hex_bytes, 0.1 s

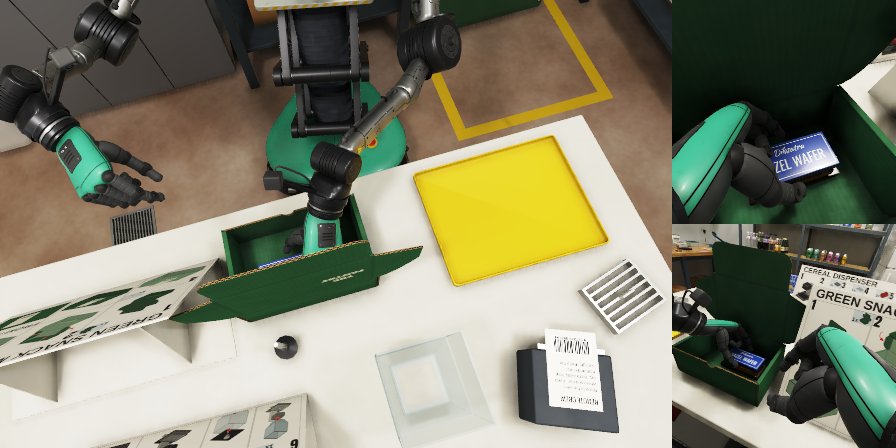R -334 578 276, 58 81 -3, 34 -27 -90, 17, tips 15 24 124, 15 69 125, 7 43 74, -10 40 66, -21 39 59. L -135 726 171, -54 83 -14, -26 -1 97, 41, tips 15 -8 124, 14 -85 126, 6 -43 74, -10 -40 65, -21 -39 59. Base. Camera 1635, -7 94 33, 100 8 0

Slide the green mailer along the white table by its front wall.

800800800800800800D1D8008008008008008008008008008008008008008008008108037EB800800800916800800800800800800800800800800800800800800800800800800
